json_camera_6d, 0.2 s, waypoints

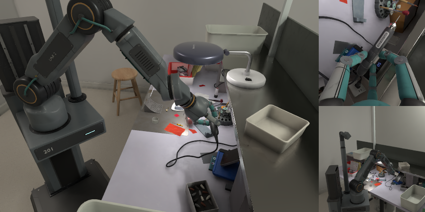R 203 55 809, 66 46 59, 74 -49 -45, 32, tips 0 -20 150, 20 15 148, -21 15 149. Camera 664, 0 -83 -56
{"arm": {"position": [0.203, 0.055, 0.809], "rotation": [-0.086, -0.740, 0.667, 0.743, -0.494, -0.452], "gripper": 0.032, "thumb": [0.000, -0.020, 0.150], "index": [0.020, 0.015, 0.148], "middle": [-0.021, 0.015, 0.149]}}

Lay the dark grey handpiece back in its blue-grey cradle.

{"arm": {"position": [0.204, 0.058, 0.858], "rotation": [-0.253, -0.662, 0.706, 0.722, -0.614, -0.318], "gripper": 0.017, "thumb": [0.000, 0.004, 0.139], "index": [0.015, 0.002, 0.144], "middle": [-0.016, 0.001, 0.145]}}
